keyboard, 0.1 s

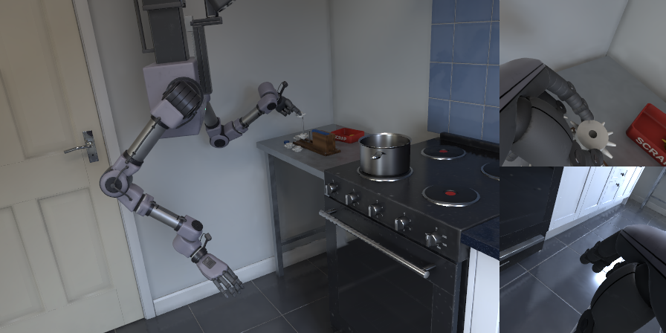R -165 879 1265, 31 95 10, 68 -15 -72, 96, tips 15 -12 123, 26 105 124, 5 106 125, -16 106 122, -40 102 103. L 195 451 2020, 73 68 -5, 4 -12 -99, 17, tips 15 -24 124, 22 -67 126, 5 -45 63, -12 -43 56, -28 -40 51. Camera 1476, -3 33 94, 99 10 0

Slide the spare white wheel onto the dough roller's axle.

L> d3 w10 q2 x15 thumb 0 -1 0 index 0 2 -1
